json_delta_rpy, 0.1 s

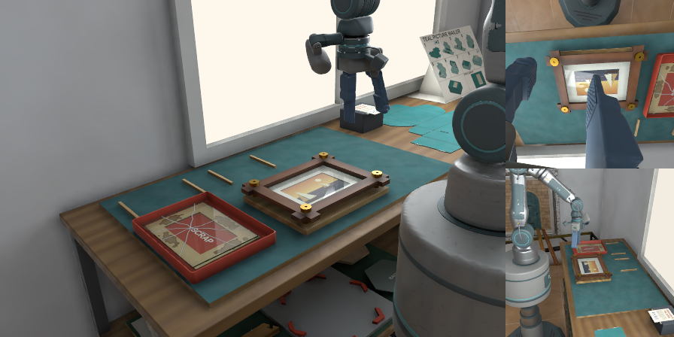R 356 57 247, 0 -1 -100, 14 99 0, 70. Base. Camera -416 672 557, 83 -39 -40, -45 -89 -6

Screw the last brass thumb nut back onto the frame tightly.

{"done": true}
